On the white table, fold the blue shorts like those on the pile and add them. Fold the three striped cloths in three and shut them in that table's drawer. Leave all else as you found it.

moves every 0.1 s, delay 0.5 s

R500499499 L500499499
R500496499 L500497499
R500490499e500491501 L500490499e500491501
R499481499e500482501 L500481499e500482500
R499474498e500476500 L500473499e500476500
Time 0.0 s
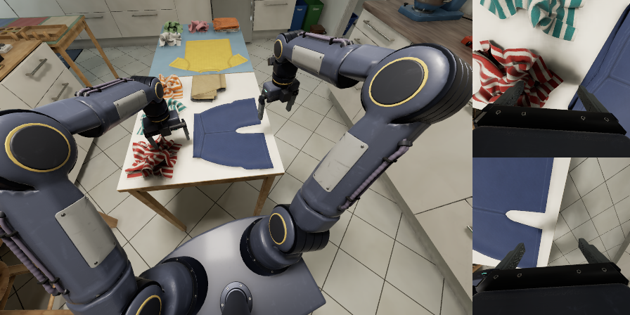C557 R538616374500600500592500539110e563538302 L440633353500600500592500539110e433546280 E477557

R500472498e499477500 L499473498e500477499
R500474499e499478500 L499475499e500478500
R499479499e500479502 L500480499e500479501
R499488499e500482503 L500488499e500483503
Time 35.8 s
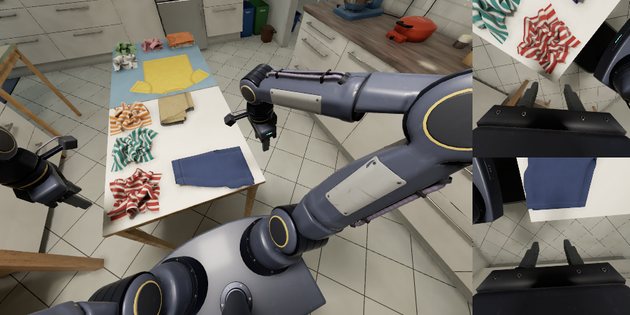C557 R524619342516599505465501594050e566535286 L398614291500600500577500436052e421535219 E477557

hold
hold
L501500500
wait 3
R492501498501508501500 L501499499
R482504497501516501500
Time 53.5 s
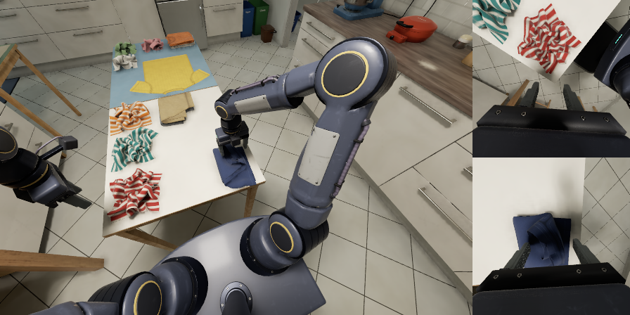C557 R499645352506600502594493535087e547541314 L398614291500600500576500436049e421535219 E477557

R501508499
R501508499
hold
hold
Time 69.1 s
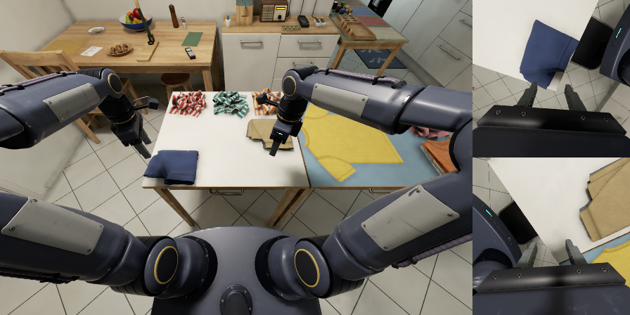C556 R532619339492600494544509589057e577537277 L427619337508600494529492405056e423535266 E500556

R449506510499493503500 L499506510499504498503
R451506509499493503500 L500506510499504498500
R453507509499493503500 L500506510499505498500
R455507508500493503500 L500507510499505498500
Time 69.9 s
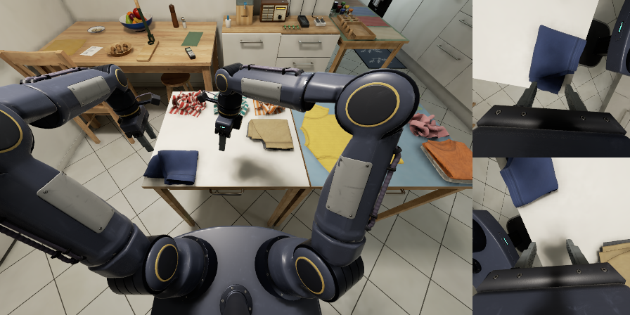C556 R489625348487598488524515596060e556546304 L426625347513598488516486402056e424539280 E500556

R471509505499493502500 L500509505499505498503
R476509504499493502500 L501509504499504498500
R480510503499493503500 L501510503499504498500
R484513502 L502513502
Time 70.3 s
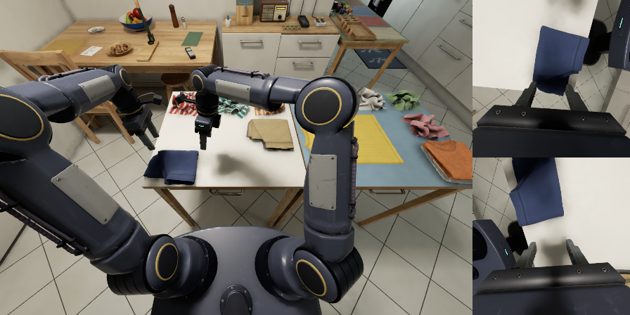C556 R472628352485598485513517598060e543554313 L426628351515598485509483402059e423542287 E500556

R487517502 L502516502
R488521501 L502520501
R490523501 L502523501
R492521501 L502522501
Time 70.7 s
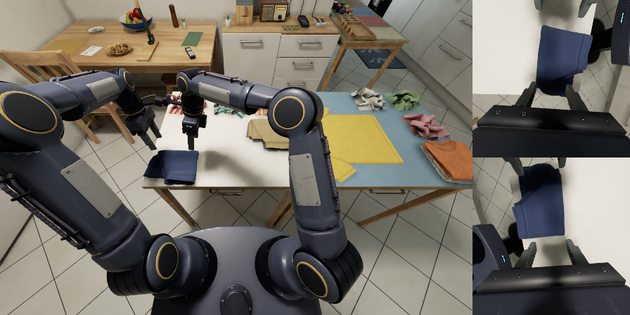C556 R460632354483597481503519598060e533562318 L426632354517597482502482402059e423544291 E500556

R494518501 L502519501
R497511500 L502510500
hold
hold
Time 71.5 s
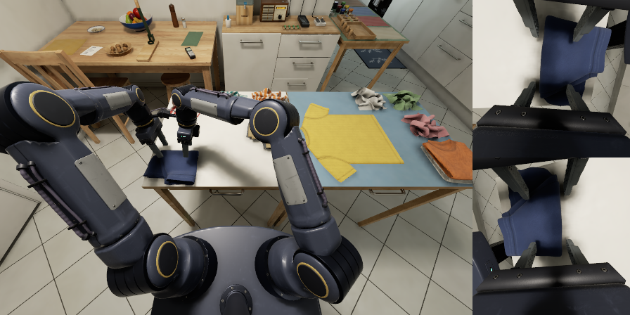C556 R451646355483597481500520598060e524572322 L427646355518597481500481402062e422549299 E500556

hold
hold
R501499499500499500500
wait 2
R501502498 L503502498
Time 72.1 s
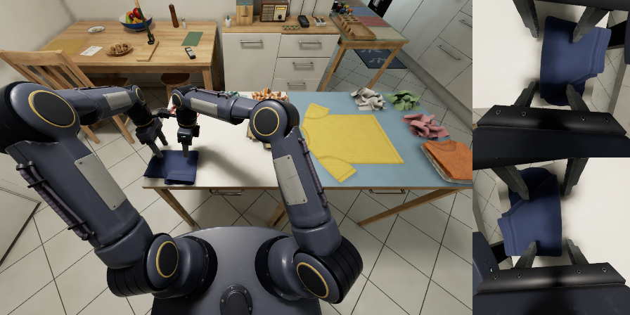C556 R452646355482597481500519598060e524572322 L427646355518597481500481402062e422549299 E500556

R502505497 L505505498
R503508496 L507508498
R503509496501500500500 L507509498
R502509497 L507509497
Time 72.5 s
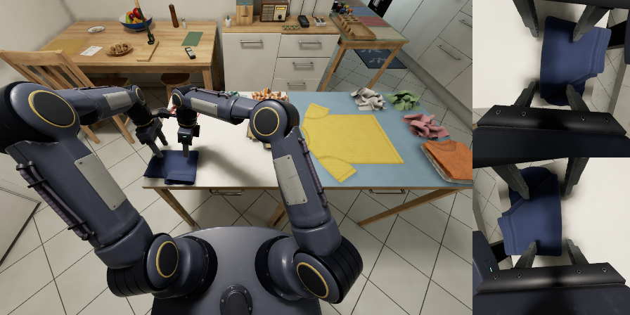C556 R452646355483597481499520598060e524572322 L427646355518597481500481402062e422549299 E500556

R502507497 L506507497
L504504498
hold
R501499499
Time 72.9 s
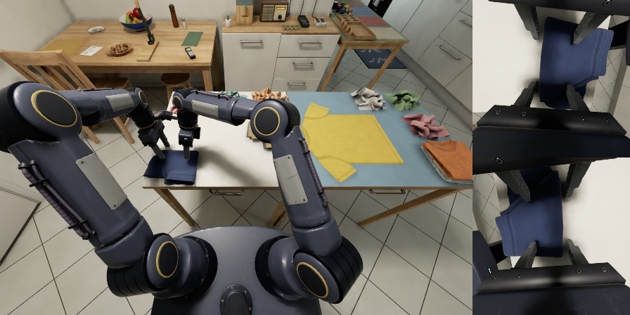C556 R452649355483597481499519598060e525572322 L428649355518597481501481402062e422550299 E500556

hold
R501500499
R501501499 L501501499
R501503499 L501503499
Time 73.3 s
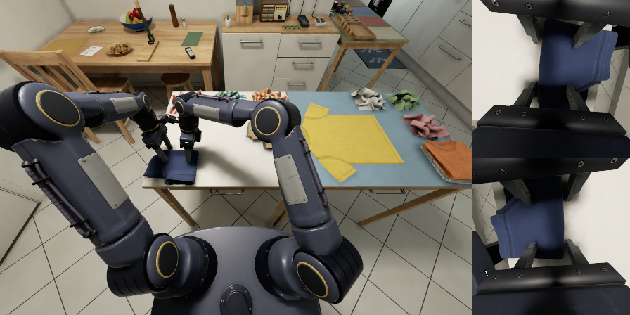C556 R453651354483597481499519598060e525572322 L430652354518597481500481402062e422550300 E500556

R501504499 L501504499
R501504499 L500504499
R501504499 L500504499
R501504500 L501504499
R501504500 L501504499
R501504499 L501504499
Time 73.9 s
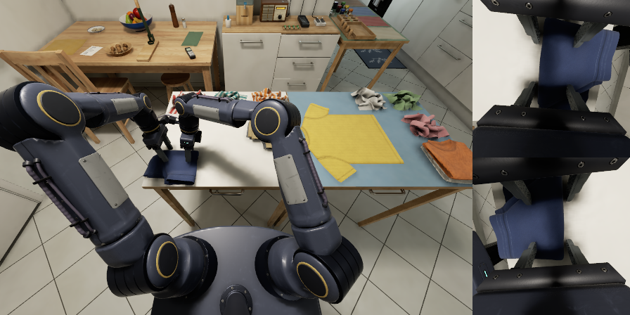C556 R453652354483597481499519598060e525573322 L430653354518597481500481402062e422550301 E500556

R501499499 L501499499
hold
hold
hold
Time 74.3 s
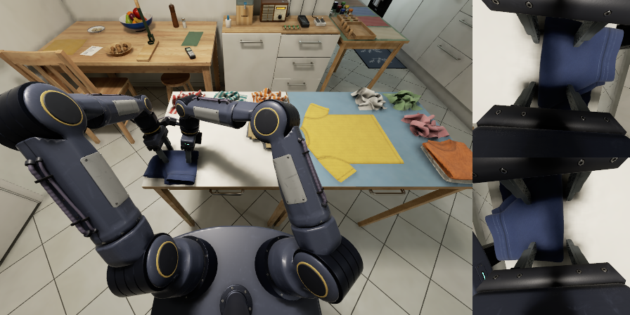C556 R453655354483597481499519598060e525573323 L430655354518597481501481402062e422551302 E500556

hold
hold
hold
R500500499 L501500499
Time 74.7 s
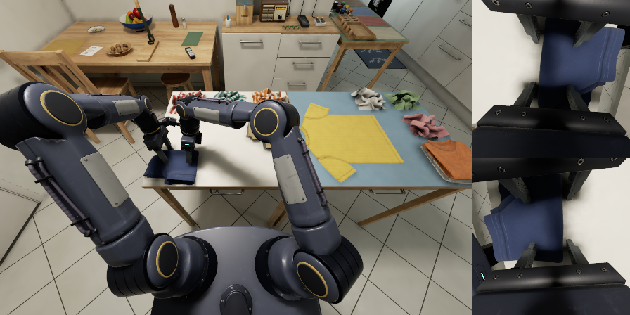C556 R453655354483597481499519598060e525574323 L430655354517597482501481402062e422551302 E500556

R500502498 L501502499
R500503498 L501503498
R500504498
hold
R500503498499500500496 L501502498499501500495
R500503497 L501502497
R500503495499500500491 L502502496499500500489
R500502494 L501501495
R500501493499499500492 L501501494499500500495
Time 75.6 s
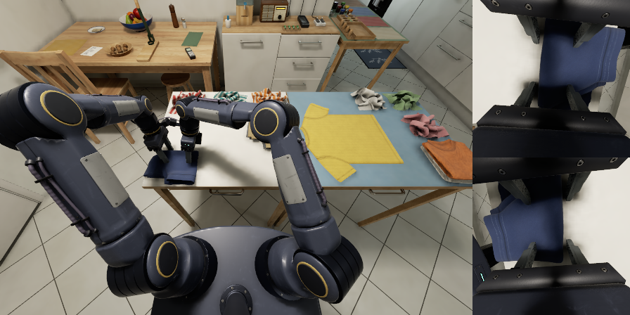C556 R452655354483597482500518598060e524574323 L430655355517597482501482402062e422551302 E500556

R500501493 L501500493
R500501493499500500494 L501500493499500500494
R500501494 L501500494
R501501495499500501495 L501500496499500500495
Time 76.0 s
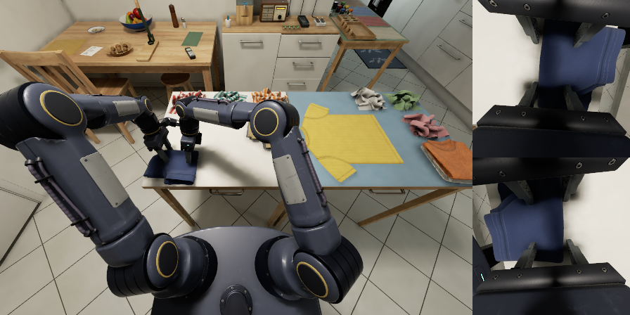C556 R452655354483597483500518598054e524573323 L430655354517597482500482402051e422551302 E500556

R501501495 L501501496
R501501495500500500494 L501501496500500500494
R501501494 L501501495
R501501495500500500495 L501500495500500500495
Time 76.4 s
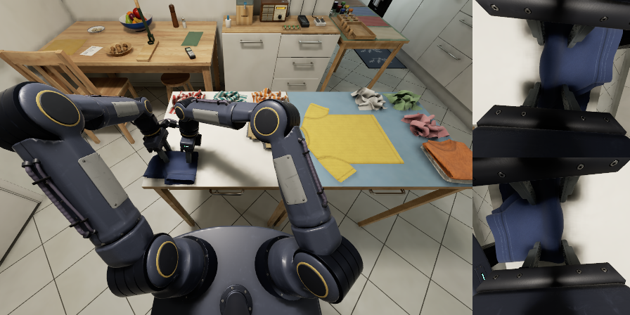C556 R452655352483597482500518598041e525573322 L430655352517597482500482402041e422550301 E500556

R501501495 L501501495
R501501496500500500494 L501501496500500500494
R501501496 L501501495
R501502496500500500490 L501501496500500500490
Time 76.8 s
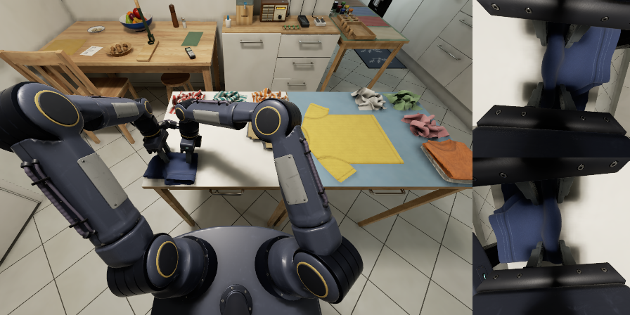C556 R452655351482597482500518598031e525572322 L430655351517597481500481402030e422550300 E500556

R501502495500500500490 L500501495500500500490
R501503496500500500493 L500502495500500500492
R501502496500500499493 L500502496500500500492
R501503498500500499494 L499503498501500501494
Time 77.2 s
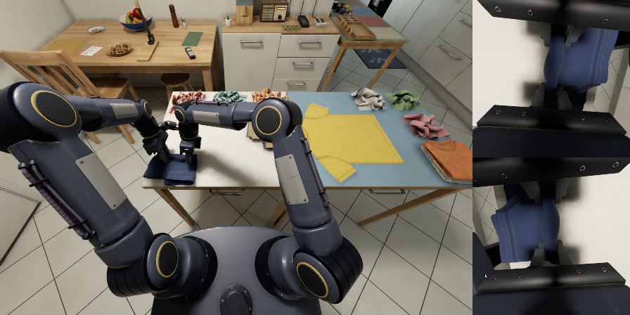C556 R452655349482597482500519598022e525571322 L430655350517597481500481402021e422550299 E500556

R501503498500500500494 L499503499501500501494
R501503499499500500495 L499502499500500501494
R501503499499500500495
R501503499500500499495
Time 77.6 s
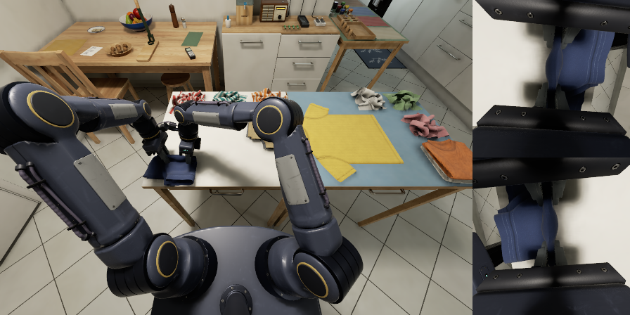C556 R452655348482597482500518598012e525570322 L431655349518596481500480402012e421549299 E500556

hold
L499503499501500500500
R501503499500500500500
hold
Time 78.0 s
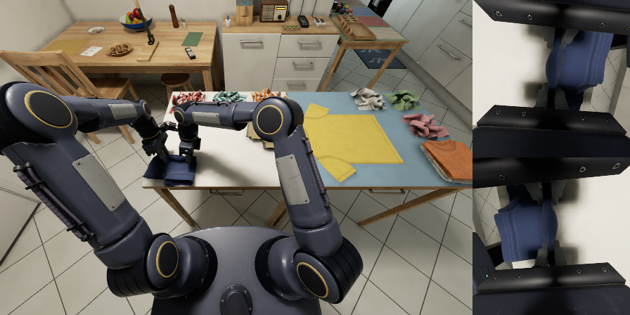C556 R452655348482597482500519598010e525570322 L430654348517597481500481402011e421549298 E500556

hold
hold
R503496498 L500497498
R504490497 L501490497
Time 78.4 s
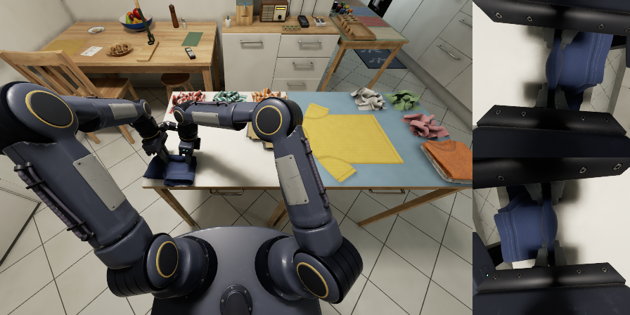C556 R452655348483597482500519598010e525570322 L431654348518597481500480402011e421549298 E500556

R505483496 L503484496
R505477496 L504479495
R506474496 L504476495
R507474496 L505475496
R508475497 L506475497
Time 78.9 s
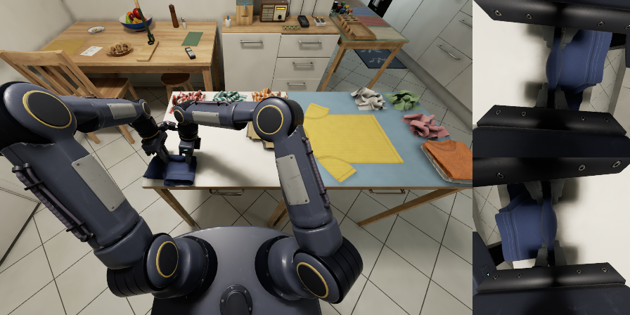C556 R452654347482597481500519598010e526570321 L431653348518597481500481402011e422548298 E500556

R510476498 L507476497
R512477499 L509477499501499501500
R516477501 L514477501
R523476503501500500500 L520476503501500501500
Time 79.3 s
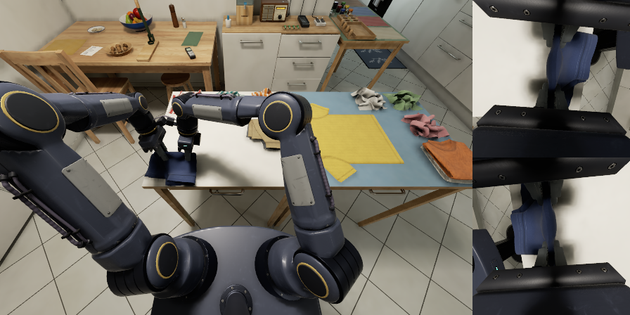C556 R454645346482597482500519598010e528565319 L432645346518597481500481402011e422545293 E500556

R528476504 L525476504502500500500
R533476505502500500500 L530476505
R537477506 L534477506502500501500
R540479507502500499500 L537479507
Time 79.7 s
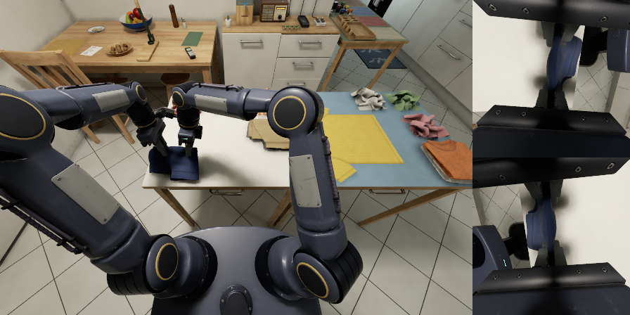C556 R457636346482597482500519598010e532561316 L436636346517597482500482402011e423542288 E500556

R540482508 L537482508
R540487508501500499500 L537487508501499500500
R539491508501500499500 L537491508502499500500
R539496508 L536495507
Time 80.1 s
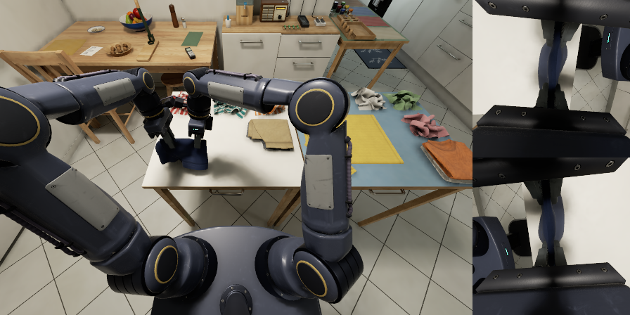C556 R468626348482597484500516599010e541555313 L446626348518597484500484401011e426540285 E500556

R539498508 L536498508
R540500508 L537500509
R542500510 L539500510
R543500510 L540499510
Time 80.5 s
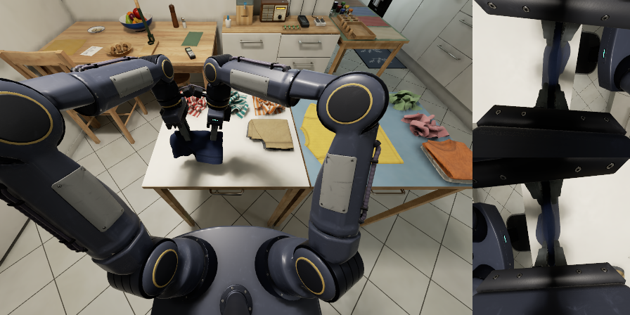C556 R483620351482597485500515599010e551550309 L461620351517597486500485401011e430540287 E500556

R545499511501500500500 L542500510
R546499512 L543500511
R546500512 L542500511
R545500512500500499500 L542500512
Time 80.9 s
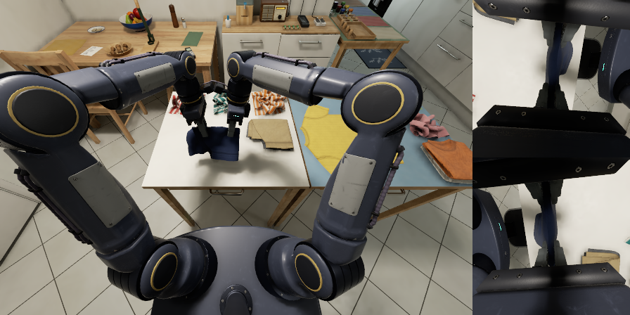C556 R498619354482597486500515599010e560548306 L476619355517598486500486401011e435541292 E500556

R544500512 L541500512
R543500512 L540500512
R542499512 L539500511
R541499511 L538500511
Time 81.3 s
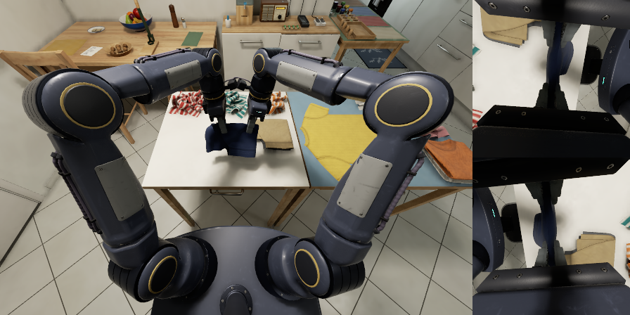C556 R515619359482597486499514599010e568547304 L494619359517598486500486401011e444544300 E500556

R539499511 L536500510
R535500509 L532500509
R532500508 L529500508
R528499507 L525500508
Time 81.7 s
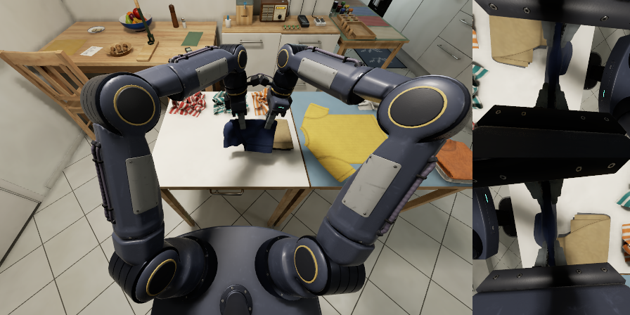C556 R532619364482597486499514599010e575548302 L510619364517598486500486401011e455549307 E500556

R524499506 L521500506
R516499504 L512500503
R507500501
L498499500
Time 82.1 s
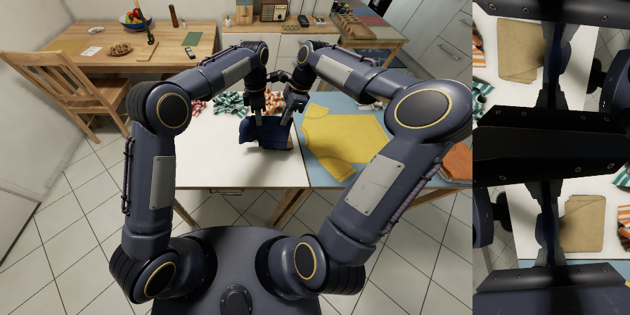C556 R547619368482597486499514599010e579550302 L525619368517598486501486401011e466556313 E500556

hold
hold
hold
hold
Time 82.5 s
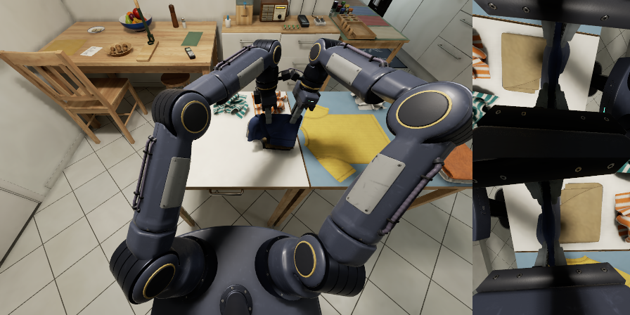C556 R554619370482597486499514599010e581551302 L533619370517598487500486401011e474562316 E500556

hold
hold
hold
hold
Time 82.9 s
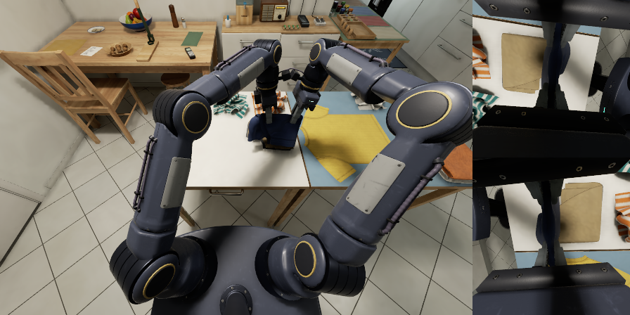C556 R554619370482597486499514599010e581551302 L533619371517598486501486401011e474562316 E500556

hold
hold
hold
R500504501 L497504501
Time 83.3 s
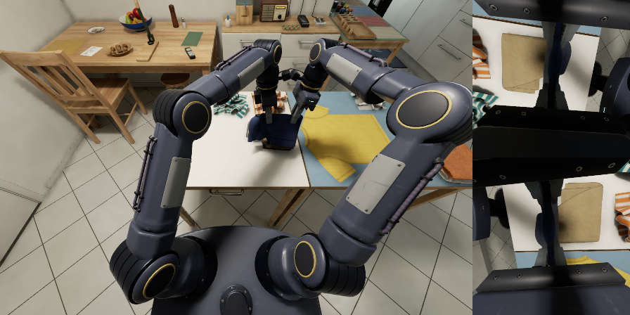C556 R554619370482597486499514599010e581551302 L533619371517598487500486401011e474562316 E500556

R500508502 L498509502501500500500
R500513503501500499500 L498514503
R499514504 L498514503
R499515504 L498515503501500501500
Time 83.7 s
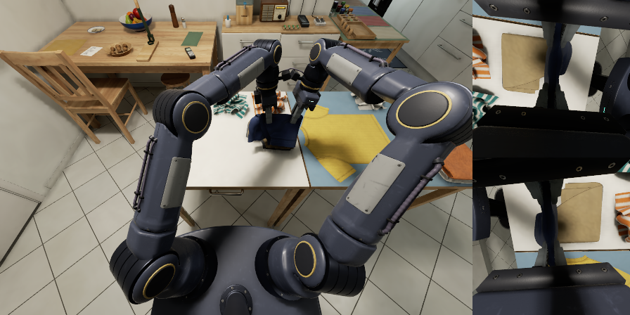C556 R554619370482597486499514599010e581551302 L533619371517598487500486401011e474562316 E500556

R499515505501501500500 L498515504
R499513505502501500500 L499514504501500500500
R499512506 L499513505502500500500
R500511507502500499500 L499511506
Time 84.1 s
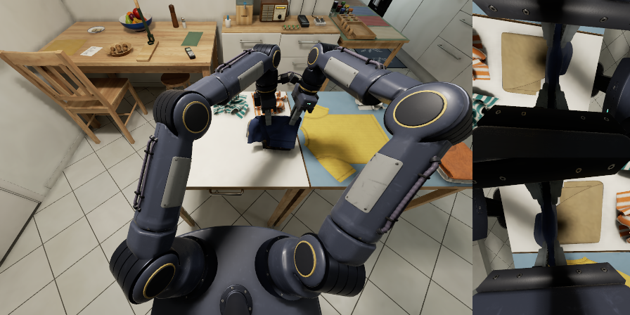C556 R554623371483598487499513599010e581552303 L533623372517598487500487401011e474563317 E500556

R500510508502500500500 L498510507502500500500
R499511508502500500500 L498511509502500500500
R499511509502500500500 L498512509502500500500
R500512510503500499500 L499512510502500500500
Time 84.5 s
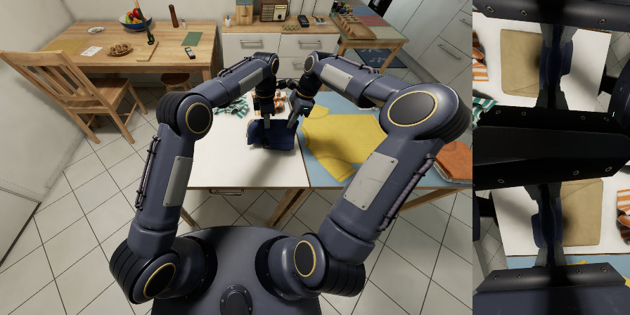C556 R554629374483598488500512599010e582554306 L533629374517598488500488401011e475565318 E500556

R500512511503500499500 L499512512503500500500
R500512513503500500500 L499513513503500500500
R500513513503500500500 L499513513503500500500
R500512513 L499512513
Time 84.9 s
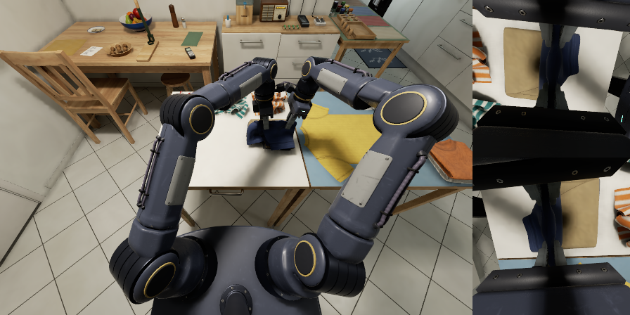C556 R554634377483598490500510600010e581556308 L533634377517598491500491400011e475567320 E500556

R499510513503500500500 L499510513503500500500
R499508513 L498509512
R499507511502500500500 L498507511503500500500
R500505511502500499500 L499506511
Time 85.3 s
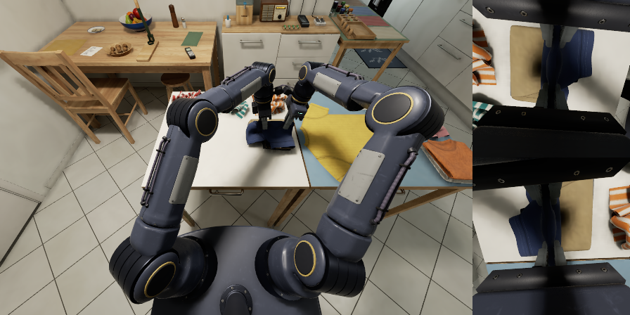C556 R554639383483598494500506600010e581560312 L533639382517598494500494400011e477571322 E500556

R500504511502500499500 L499505510502500500500
R500504509502500500500 L498505509502499500500
R500504507502500500500 L498504508
R500502504
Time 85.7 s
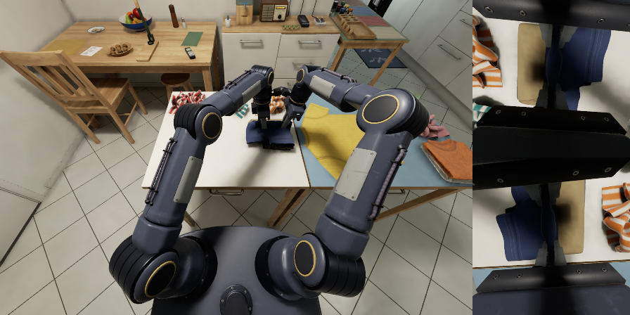C556 R554644388483598497500503600010e580564316 L533644388517599497500497400011e479577324 E500556

hold
L499501500
hold
hold
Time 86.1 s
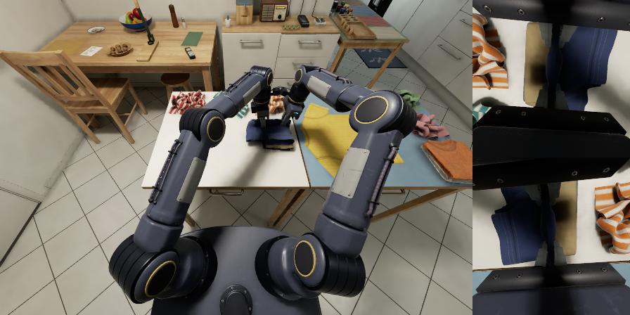C556 R554646392482598499500501600010e579567319 L533646392517599499500499400011e480582326 E500556

hold
hold
hold
hold
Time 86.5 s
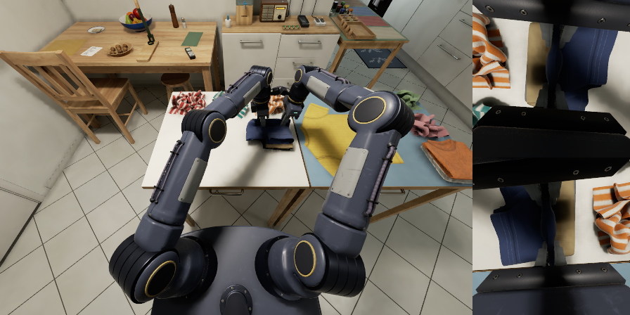C556 R554646393483598499499501600010e579567319 L533646393517599499500499400011e481584327 E500556

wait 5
R500501500501501499510 L499501500502500500509
R500500501502501499500 L499501501503500500500
R500499501503500500500 L500500502504500500510
R501499502504500500500 L500500503504500500509
R501499503505500500520 L502497503504501500509
R500498503504500499500 L501496503504501500500
R499497503504500500513 L501496503504500500522
R499496505505500500500 L499497505505500500500
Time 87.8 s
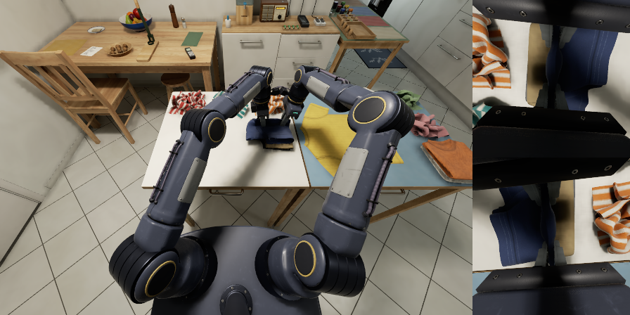C556 R554646394483599500500500600010e579567319 L533646393517598501500501400011e481582327 E500556

R499496506506500500514 L499497506506500500524
R499496508507500500500 L499497507507500500500
R499496508507500500513 L499496508507500500514
R499496508507500500500 L499496509507500500500
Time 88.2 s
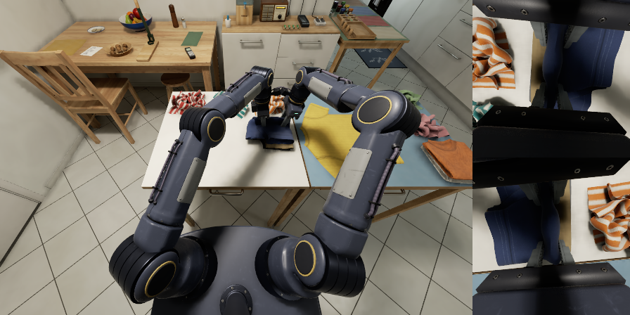C556 R555646395483598505500495600030e580566318 L533646395517598506500506400021e481581326 E500556

R499496508506500500500 L499496508506500500500
R499496508504500500500 L499496507
R499496508 L499495507
R499495506 L499495506
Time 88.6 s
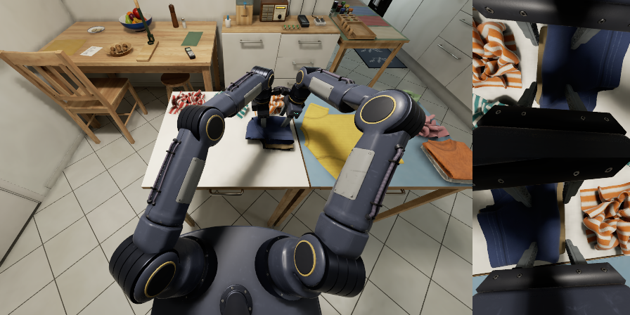C556 R555645398483598513500487599057e580565316 L533645398517598513500514401056e480578325 E500556

R499494504 L499494503
R500488500 L498489500501500499500
R500484497 L497484497
R501477495 L496477494
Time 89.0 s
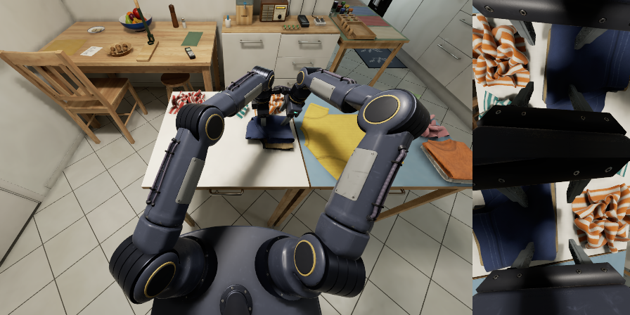C556 R555643401483596521500479598070e581564316 L533643402517596521500521402070e480577324 E500556

R502474493 L495474493
R503473493 L495474493
R502479494 L495479493
R500487496 L497487496
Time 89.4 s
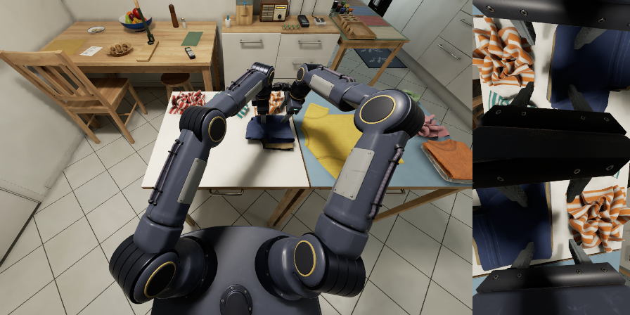C556 R555641403483596521500479598070e580564316 L533641403517596521500521402070e481579324 E500556

hold
hold
hold
hold
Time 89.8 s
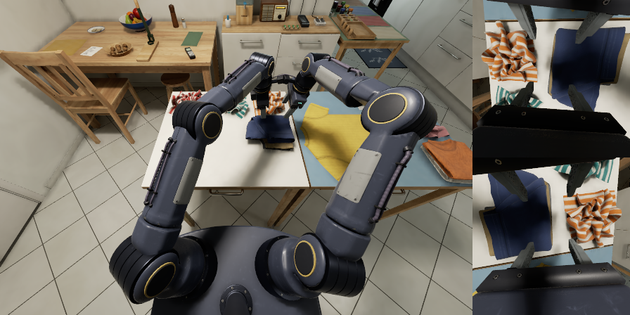C556 R556631401483596521500479598070e580560313 L531631402517596522500522402070e479573322 E500556

hold
R498499499 L498499498
hold
R498499499
